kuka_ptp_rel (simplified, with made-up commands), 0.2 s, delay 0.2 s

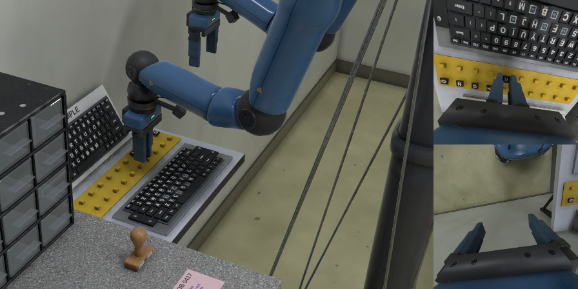R joints 6 14 97 0 -111 -6, 512 -260 146, 0 0 -100, 0 100 0, 94. L joints -14 10 84 0 -94 15, 485 112 44, 1 0 -100, -1 100 0, 16. Torso joints 831. Base. Camera -233 1360 952, 33 -79 -52, -91 -42 5

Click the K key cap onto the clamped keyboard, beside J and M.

R: PTP_REL {A1 0.00, A2 0.03, A3 -0.07, A4 0.00, A5 0.03, A6 0.00}
L: PTP_REL {A1 -2.35, A2 -5.38, A3 5.37, A4 0.00, A5 0.00, A6 2.35}
L: GRIP(13.8)
